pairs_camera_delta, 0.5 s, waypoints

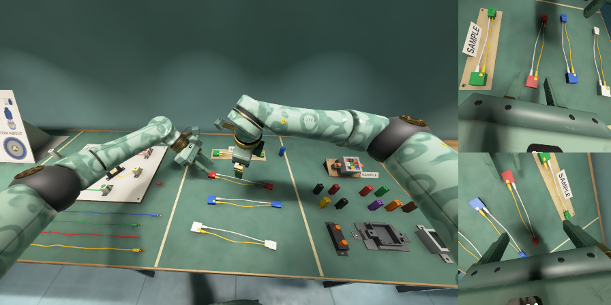R 51 22 502, 4 46 89, 34 -84 42, 110. L -78 54 589, 69 62 38, -22 68 -70, 40. Base. Camera 508, 0 -71 -70

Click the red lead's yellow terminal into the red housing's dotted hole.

R: position x=+0 y=+0 z=+0 rotation rx=-0.1 ry=+0.2 rz=-0.1 | L: position x=-34 y=-54 z=-43 rotation rx=+0.1 ry=+0.2 rz=+0.2 grip=+58 | base forward=+0 left=+0 turn_left=+0.0
